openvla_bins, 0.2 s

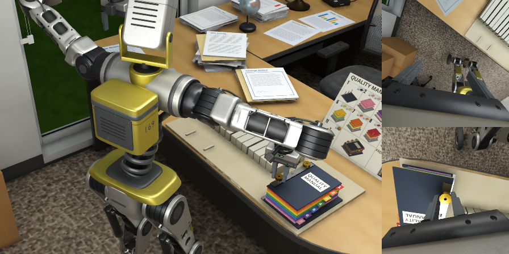R 301 168 1679, -2 81 59, -88 -30 38, 27. L -266 -355 1815, -2 81 59, 84 33 -42, 110. Base. Camera 1972, 2 -81 -59

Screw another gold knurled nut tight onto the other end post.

128 129 129 128 128 128 1 128 128 128 128 128 128 255 128 128 128
